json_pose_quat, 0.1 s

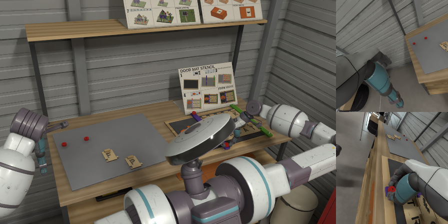R 528 -460 48, 1 0 -100, 45 89 1, 23, tips 22 39 152, 31 76 153, 6 89 156. L 455 476 303, 0 1 -100, -97 -26 0, 119, tips 21 14 152, 30 -130 154, 6 -130 154. Base. Camera -449 439 1021, 75 -40 -53, -44 -90 6
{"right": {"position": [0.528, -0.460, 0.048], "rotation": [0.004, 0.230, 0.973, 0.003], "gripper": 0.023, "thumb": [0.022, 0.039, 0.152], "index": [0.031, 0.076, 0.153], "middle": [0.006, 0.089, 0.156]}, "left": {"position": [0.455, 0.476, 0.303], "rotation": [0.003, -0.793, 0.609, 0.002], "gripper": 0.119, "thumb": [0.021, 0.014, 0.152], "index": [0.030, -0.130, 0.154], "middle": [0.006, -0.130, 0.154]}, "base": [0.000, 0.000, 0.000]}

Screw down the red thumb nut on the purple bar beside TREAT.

{"right": {"position": [0.529, -0.462, 0.048], "rotation": [0.004, 0.259, 0.966, 0.003], "gripper": 0.008, "thumb": [0.024, 0.061, 0.145], "index": [0.030, 0.064, 0.149], "middle": [0.006, 0.074, 0.151]}}
